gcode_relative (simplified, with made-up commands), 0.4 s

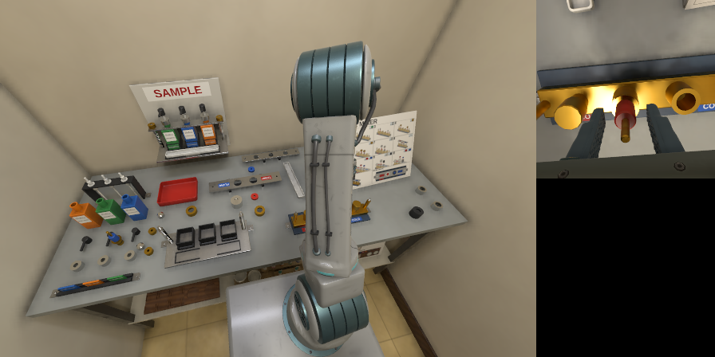R 374 -160 88, 0 0 -100, 0 -100 0, 44. Base. Head -12 49. Camera 0 134 736, 65 -13 -75, -20 -98 0

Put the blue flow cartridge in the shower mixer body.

G91 G1 X0.4 Y9.7 Z50.7 A0.0 B-0.2 C0.0 S54.9
